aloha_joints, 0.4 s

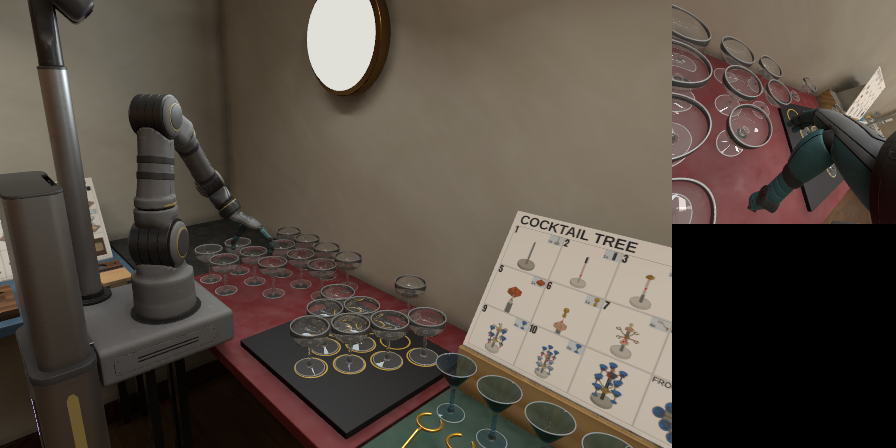R joints -46 2 -4 133 -47 56 122, 353 125 979, 1 0 -100, 67 -74 1, 81, tips 13 -16 100, 17 95 100, 3 96 102. Torso joints 581. Base. Camera -242 -945 1447, 61 73 -31, 77 -64 2
[-0.807, 0.040, -0.065, 2.319, -0.820, 0.974, 2.128, 1.00, 0.013, -0.016, 0.100, 0.017, 0.095, 0.100, 0.003, 0.096, 0.102, 0.581, 0.000, 0.000, 0.000]

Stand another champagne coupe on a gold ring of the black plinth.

[-0.935, 0.164, 0.071, 2.243, -0.843, 0.957, 2.176, 1.00, 0.012, -0.016, 0.100, 0.017, 0.095, 0.100, 0.004, 0.096, 0.101, 0.581, 0.000, 0.000, 0.000]
